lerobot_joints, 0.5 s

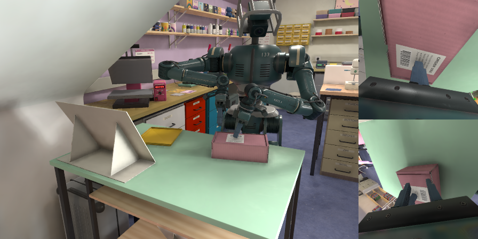R joints 87 42 -106 138 -138 83 8, 379 -119 126, 53 5 -85, -84 -7 -53, 40. L joints 52 13 -59 95 59 -93 161, 437 -32 92, 2 -30 -95, 100 9 -1, 0. Torso joints 407. Base. Camera 1531 104 484, -90 -34 -28, -34 94 -2
{"right_j1.pos": 86.5, "right_j2.pos": 41.9, "right_j3.pos": -106.4, "right_j4.pos": 138.5, "right_j5.pos": -138.2, "right_j6.pos": 83.1, "right_j7.pos": 8.3, "right_grip.pos": 37, "left_j1.pos": 51.5, "left_j2.pos": 13.1, "left_j3.pos": -58.7, "left_j4.pos": 95.2, "left_j5.pos": 58.5, "left_j6.pos": -93.5, "left_j7.pos": 161.0, "left_grip.pos": 0, "t1.pos": 406.6, "forward.pos": 0.0, "left.pos": 0.0, "turn_left.pos": 0.0}

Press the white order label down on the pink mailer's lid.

{"right_j1.pos": 94.9, "right_j2.pos": 54.0, "right_j3.pos": -100.7, "right_j4.pos": 125.0, "right_j5.pos": -103.8, "right_j6.pos": 77.4, "right_j7.pos": -22.0, "right_grip.pos": 37, "left_j1.pos": 50.9, "left_j2.pos": 13.5, "left_j3.pos": -58.6, "left_j4.pos": 98.6, "left_j5.pos": 58.3, "left_j6.pos": -94.9, "left_j7.pos": 163.3, "left_grip.pos": 0, "t1.pos": 406.5, "forward.pos": 0.0, "left.pos": 0.0, "turn_left.pos": 0.0}
